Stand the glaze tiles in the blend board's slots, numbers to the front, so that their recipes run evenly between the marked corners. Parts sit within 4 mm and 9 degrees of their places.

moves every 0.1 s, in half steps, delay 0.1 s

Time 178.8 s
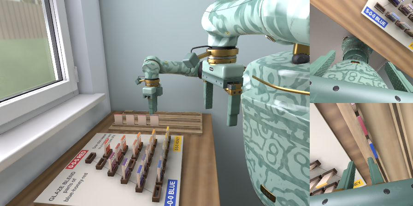C518 R498590498500600500537500593028e565546525 L541549377500600500479500598110e555497307

R503520524500476500500
R502514510500486500500
hold
hold
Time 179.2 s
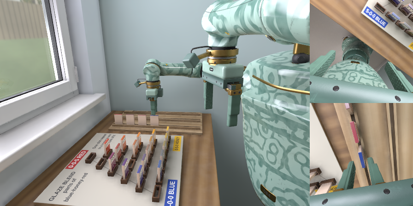C518 R499594505500600500519500598028e568547525 L540549377500600500479500598110e555497307

hold
R500516500
R502534500502502500500
R502544500
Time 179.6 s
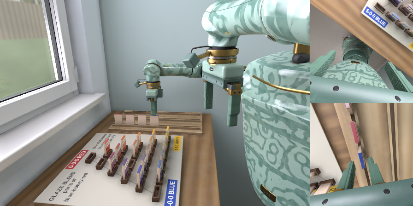C518 R499596505500600500519500598028e568547525 L541549377500600500479500598110e555497307

R500544500
R500532500
R502518500
hold
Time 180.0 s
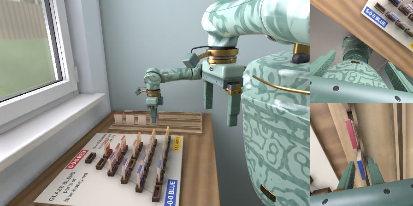C518 R499605505501600501520499598028e568547525 L541549377500600500479500598110e555497307

hold
hold
R500500500500500500472
hold
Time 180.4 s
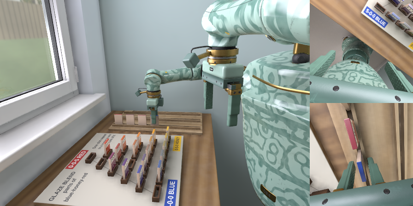C518 R499606505501600501520499598028e568547525 L541549377500600500479500598110e555497307

hold
hold
R500490500
R502476500
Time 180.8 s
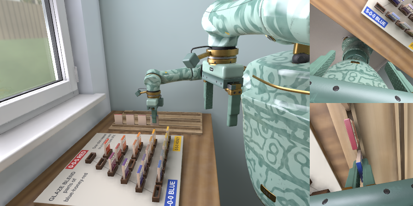C518 R499606505501600501520499598007e568547525 L541549377500600500479500598110e555497307

R502454500500504500500
R502432500500512500500
R502422481500522500500e488496501
R502422451500528500500e472496496
